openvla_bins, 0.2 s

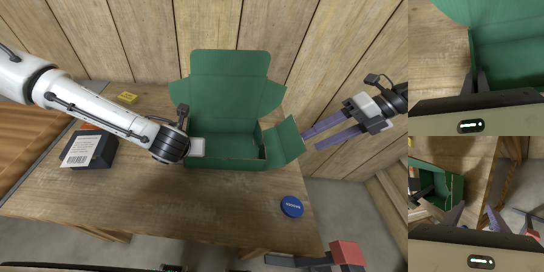R 340 16 519, -57 50 65, 82 41 41, 70. L -58 42 570, 3 11 99, 100 4 -4, 9. Base. Camera 481, 0 -65 -76

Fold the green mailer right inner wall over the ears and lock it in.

128 128 128 128 128 128 139 128 128 128 128 128 128 0 128 128 128
